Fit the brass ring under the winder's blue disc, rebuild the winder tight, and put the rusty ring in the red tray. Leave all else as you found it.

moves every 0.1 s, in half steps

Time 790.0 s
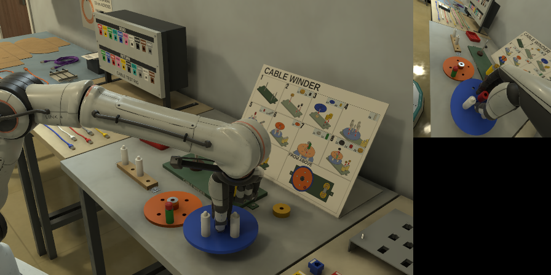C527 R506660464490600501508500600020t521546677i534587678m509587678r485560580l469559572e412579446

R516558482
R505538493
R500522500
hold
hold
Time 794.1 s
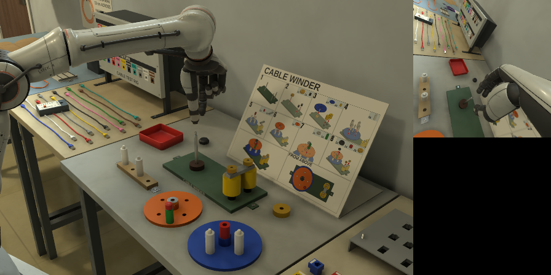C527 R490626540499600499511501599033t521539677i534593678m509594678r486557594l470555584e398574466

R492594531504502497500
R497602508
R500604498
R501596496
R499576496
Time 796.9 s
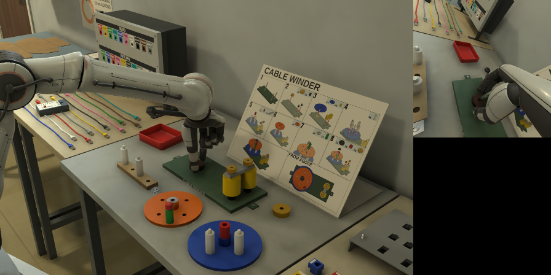C527 R489666546500600500512500599046t521533677i534600678m509600678r486557594l470555584e400575468

R500508498
R498508498
R498508498
R498498498
Rt501500500
hold
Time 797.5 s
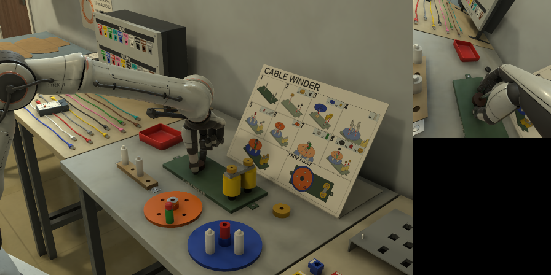C527 R489667546500600500512500599046t521533677i534600678m509600678r486557594l470555584e401575468

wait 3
Rt500504500i500496500m500496500
R498498498500498500500t500506500i500494500m500495500
Ri500494500m500495500
Rt500505500i500494500m500494500
R500498500500502500500t500501500i500498500m500499500
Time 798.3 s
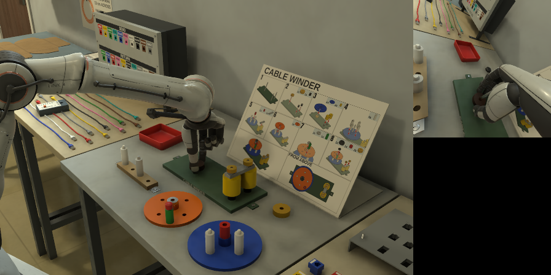C527 R489667546500600500511500599037t521537677i534595679m509595678r486557594l470555584e401575468

Rt501510497i499495498m500496498r500500498l500500499
Rt501520494i498491497m500492496r500500496l501500496
Rt502527492i498488496m500489495r500500496
Rt502525493r500500496l501501496
Ri498487497m499489496r500500496l501501496
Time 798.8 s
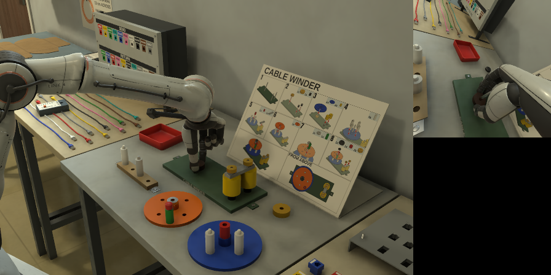C527 R489667546500600500512500599034t521539676i534594678m509594677r486557589l470556580e401575468

Rr500501496
R498494498r500501496l501501497
R498490498r500501496l500501497
R500484498
R500466500r500501496l500501497
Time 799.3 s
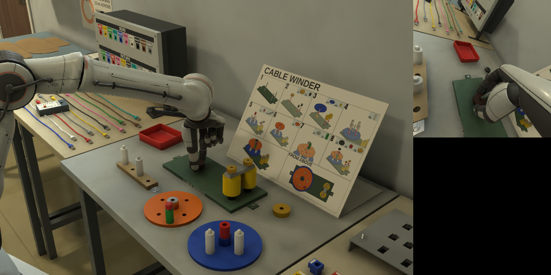C527 R489666546500600500512500599034t521539676i534594678m508594677r486558583l470558575e400575468

R500444500
R498426498
R498416498r499502498l500501499
R498412498
R498414498
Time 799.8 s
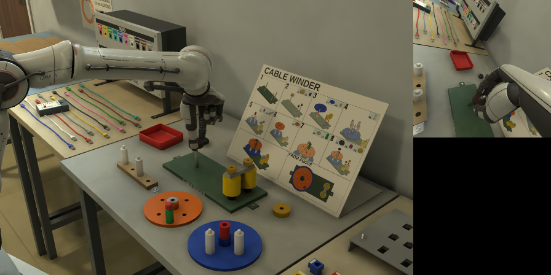C527 R489649546500600500512500599034t521539676i534594678m508594677r486559580l469559573e397574466

R496414501
R488418504
R472444514
R451478527
R435512538498502500500
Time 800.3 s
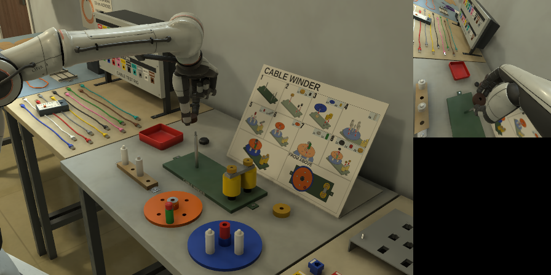C527 R483631550500600500512500599034t521539676i534594678m508594677r486560580l469559573e394572466

R425534541
R419548544
R421548542502502500500
R421546544
R421546544502502500500
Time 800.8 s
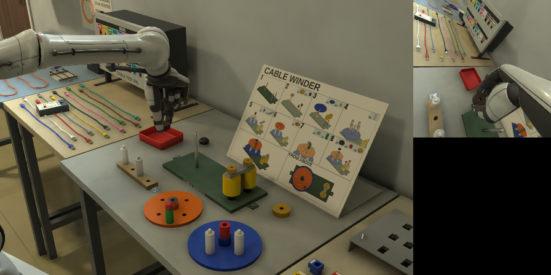C527 R462643562500600499514501599034t521539676i534594678m508594677r486560580l469559573e382569463

R421548544
R421546542
R423546541502502500500
R423548543
R429548538500502502500
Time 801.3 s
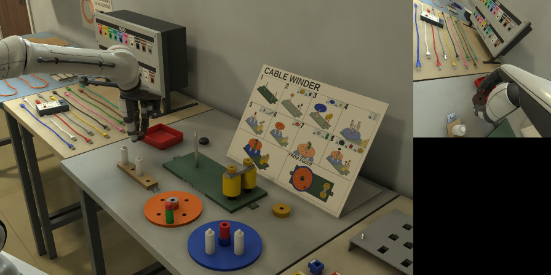C527 R441656574501600499515500599034t521539676i534594678m508594677r486560580l469559573e377569462

R440546533
R464548519
R489548506
R500536498
R502520498
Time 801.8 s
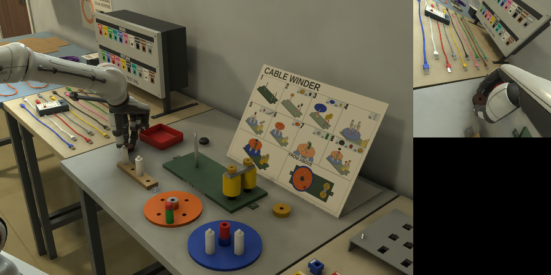C527 R432670579500600499516501599034t521539676i534594678m508594677r486560580l469559573e378569465

R500506498
hold
hold
R500498498
hold
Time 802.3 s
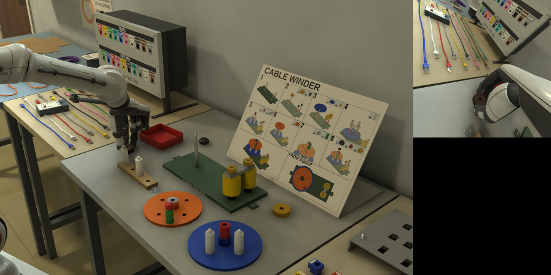C527 R432670579500600500516500599034t521539676i534593678m508594677r486560580l469559573e378569465

hold
hold
R500498498
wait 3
R500502500t501517496i499491498m500493498r500501499
Rt500505499i500497499m500498499
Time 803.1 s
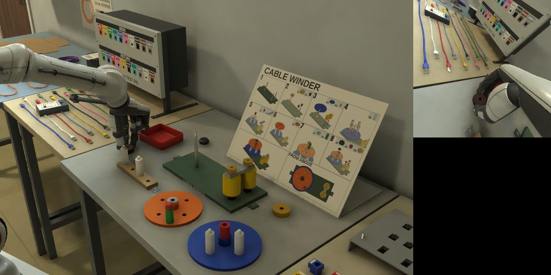C527 R432670579500600500516500599034t521538676i534593678m508594677r486560580l469559572e378569465

R500502498t500499500i500501500m500501500r501500500l499500500
Rt500499500i500502500m500502500
Rt500499500i500502500m500502500
R500498498t500498500i500503500m500502500
R500474498t500496500i500504500m500504500r499500500l501500500
R502444498t501496500i499504500m500503500
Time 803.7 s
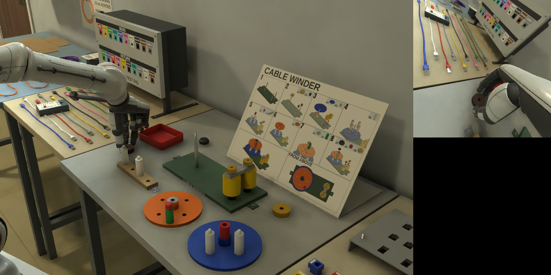C527 R432666579500600500516500599043t521534676i534598678m508599678r486560580l468559572e377569465

R512418486i500503500r499499502l502499503
R525410474r500496505l501499504
R546424455500500500500r500498508l501497507
R566446436l500499504
R574464427m501500500r500500504l501497505
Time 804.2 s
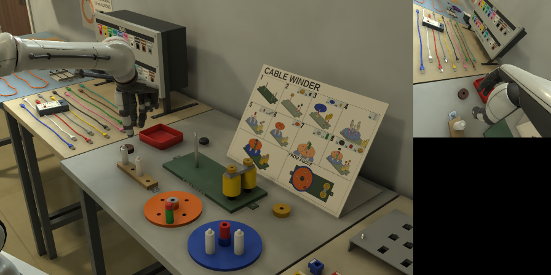C527 R444647568500600500516500599046t522533676i534601678m508600678r486557588l469557579e374568459

R578470424r500500503l501498504
R576472424r500500503l501498504
R578472424498498500500r500500503
R578474424r500500503l501501502
R580474424r500500503
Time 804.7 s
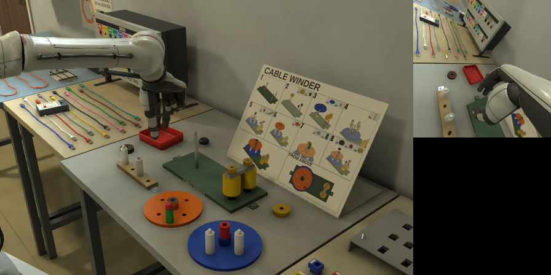C527 R465640548500600501515499599046t522533676i534601678m509600678r486557592l470555584e377568458

R578472424l500501501
R578472424498500498500
R576474426
R576474426498498500500
R578472424
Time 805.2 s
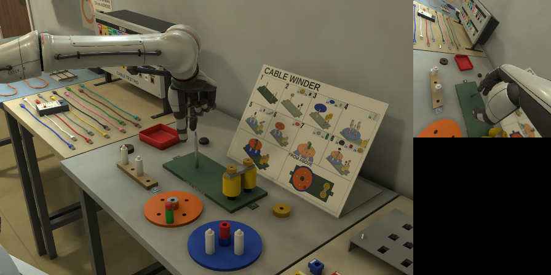C527 R486632527500600501514499599046t522533676i534601678m509600678r486557594l469556585e387570459

R578474424
R580478426
R583486430
R588500435
R590512441498498498500
